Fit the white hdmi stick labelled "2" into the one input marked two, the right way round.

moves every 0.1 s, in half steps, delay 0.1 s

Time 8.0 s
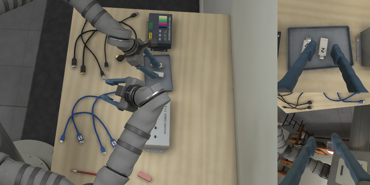C563 R485840421446571546471536411036e477821325 L530910478557582492485500401036e428836531

L500522500
L500526500
L500522500
L500518500
hold
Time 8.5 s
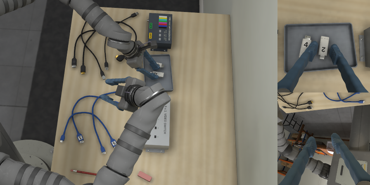C563 R485840421446571546471536411036e477821325 L530914478556582492485500401029e428838530

hold
L500500500
L500500500500500500471
hold
hold
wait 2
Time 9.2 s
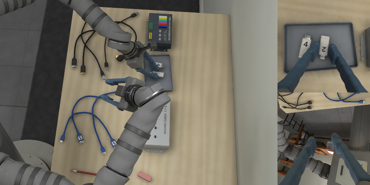C563 R485840421446571546471536411036e477821325 L530915478557582492485500401020e428839530

hold
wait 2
R500500504502500502500 L500490500498502496500
R502500508502502504500 L500476500495506490500
R505498514504504506500 L500452498491512481500
R509498523505506510500 L500434498488518473500
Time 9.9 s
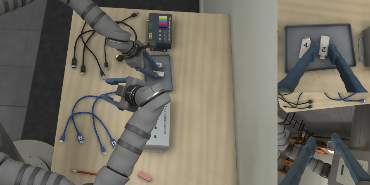C563 R485840421445570547470536412036e477821325 L530913478559580489483499401019e427839531

R510496531509508515500 L494420494484522467500
R512496539511510519500 L484418491482526465500
R514494543511512521500 L473418488482526463500
R515494545511514523500 L463422486482526461500
R517494547513514523500 L453426483482526461500
